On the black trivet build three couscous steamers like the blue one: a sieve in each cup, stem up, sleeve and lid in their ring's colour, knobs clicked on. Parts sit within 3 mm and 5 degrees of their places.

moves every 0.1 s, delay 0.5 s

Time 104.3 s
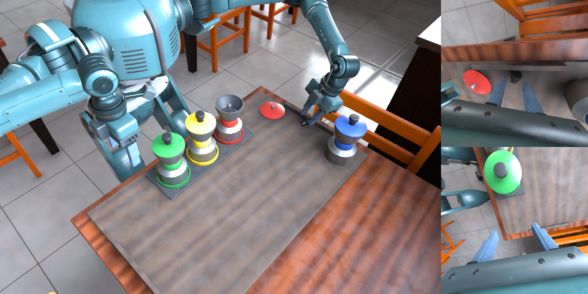C549 R445643364500600500571500430070e377600334 L570687436473596506545518412035e558609500

hold
L500500500500500500465
hold
hold
hold
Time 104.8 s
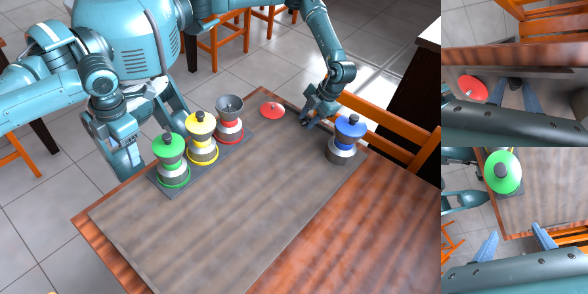C549 R445643364500600500571500430070e377600334 L569692437473596506545518412035e558611500

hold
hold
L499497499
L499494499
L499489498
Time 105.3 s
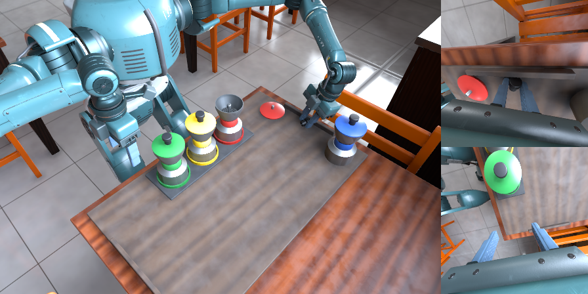C549 R445643364500600500572500430070e377600334 L569692437473596506545518412024e558611500

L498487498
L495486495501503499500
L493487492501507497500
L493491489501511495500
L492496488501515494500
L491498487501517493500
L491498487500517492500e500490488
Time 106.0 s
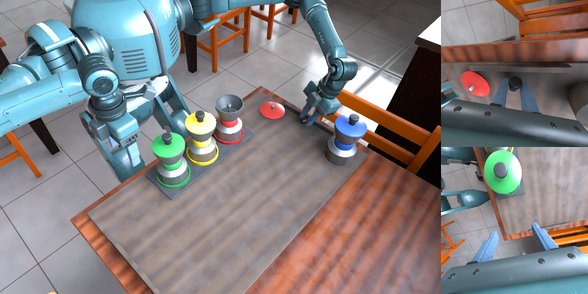C549 R445643364500600500572500430070e377600334 L569688436473596506545518412025e558610500

L492498488499516492500
L493498489499516493500
L493499490498516493500
L493499490498516492500
L493499490497516491500
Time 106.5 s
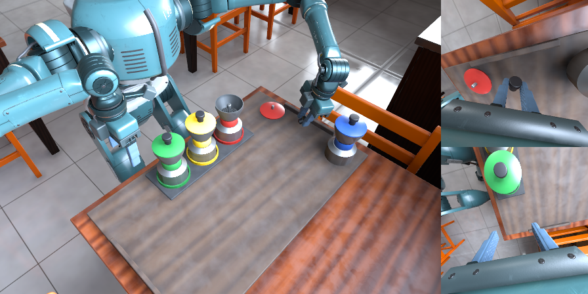C549 R445643363500600500571500430070e377600334 L565684430484598513526517405024e559607495

L494499489497516492500
L495500490496516492500
L495500491496516492500
L495500492495516492500
L495500492495515492500
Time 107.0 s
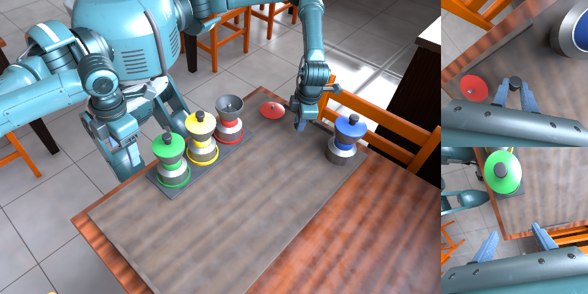C549 R445643364500600500572500430070e377600334 L561683424503599513498513401024e559604490

L495501493494515492500
L496501492494515492500e500498504
L496502493494515493500e500499505
L496501493493515493500e500501508
L497502494492515493500
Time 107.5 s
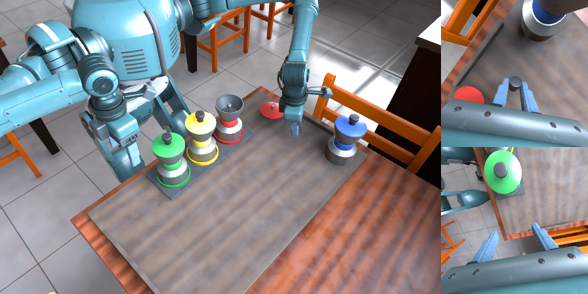C549 R445643364500600500572500430070e377600334 L558683419521598502469508405024e558603489

L497502494492515493500
L497502494492515493500
L498502494492515493500
L498502495491515494500
L498503496491515495500e498515524
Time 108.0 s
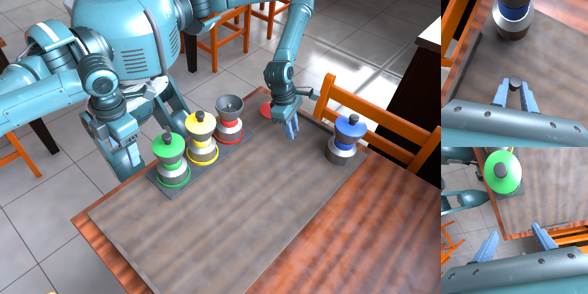C549 R445643363500600500571500430070e377600334 L555683415533593483445504417024e558603491

L498503496490515495500e496517523
L499503495490514495500e496517523
Re500501500 L499503496490514495500e494518524
L499503497489515495500e492517525
L500503497489515496500
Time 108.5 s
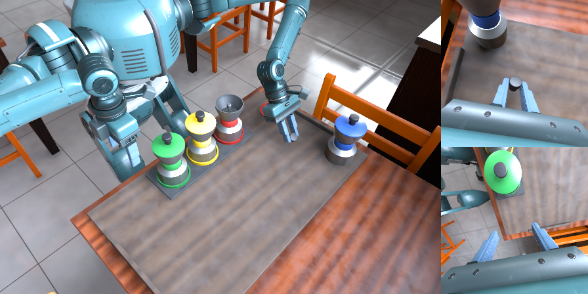C549 R445643363500600500572500430070e377600334 L554684412536584460424502435024e558607499

L499503497489515497500e491515521
L499503497489515497500e489521522
L501503499490514497500e488522522
L502502500491511497500
L501502500493509498500
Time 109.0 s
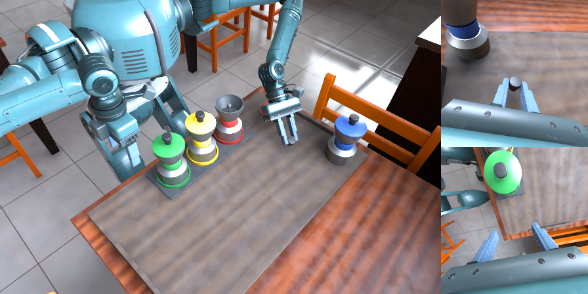C549 R445643363500600500572500430070e377600334 L553687410529571436409500459024e555616512

hold
hold
L500500500500500500500
hold
hold
